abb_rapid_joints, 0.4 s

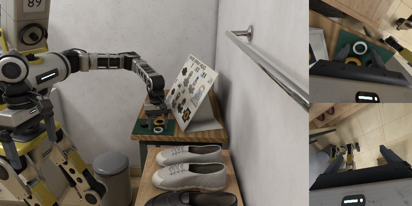R joints 146 74 -125 120 -69 100 -137, 332 -326 1050, 0 0 -100, 0 -100 0, 110. L joints 81 43 -90 93 -97 84 -17, 477 204 849, -1 0 -100, -92 -38 0, 62. Torso joints 374. Base. Camera 783 -708 1378, -30 87 -39, 95 31 -4
T_ROB_R: MoveAbsJ [146.3,74.4,-125.5,119.9,-68.7,100.1,-137.2], vmax, fine, tool0;
T_ROB_R: g_MoveTo 110.0;
T_ROB_L: MoveAbsJ [80.9,42.8,-90.4,92.5,-96.8,84.1,-17.5], vmax, fine, tool0;
T_ROB_L: g_MoveTo 62.0;
Set_torso [374.1];
Set_base [0.0,0.0,0.0];

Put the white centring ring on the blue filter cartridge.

T_ROB_L: MoveAbsJ [80.2,42.6,-90.6,92.0,-97.4,83.3,-17.8], vmax, fine, tool0;
